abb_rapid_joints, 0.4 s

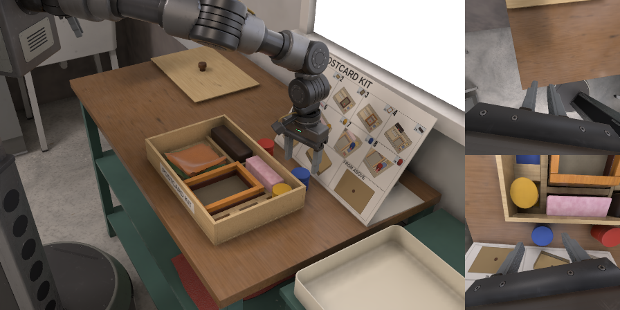R joints 95 101 -130 61 -59 15 83, 138 -816 88, 0 0 -100, 47 88 0, 75. L joints 97 12 -106 104 -61 -3 117, 497 15 206, 11 -24 -97, -90 -43 0, 20. Torso joints 819. Base. Camera -880 -931 842, 78 23 -59, 28 -96 0
T_ROB_R: MoveAbsJ [95.5,101.0,-129.6,61.2,-58.9,14.8,82.5], vmax, fine, tool0;
T_ROB_R: g_MoveTo 74.5;
T_ROB_L: MoveAbsJ [97.1,11.7,-105.7,104.3,-61.1,-3.5,117.5], vmax, fine, tool0;
T_ROB_L: g_MoveTo 20.3;
Set_torso [818.7];
Set_base [0.0,0.0,0.0];

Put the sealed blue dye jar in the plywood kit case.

T_ROB_R: MoveAbsJ [91.5,97.0,-140.0,61.1,-45.3,21.0,90.8], vmax, fine, tool0;
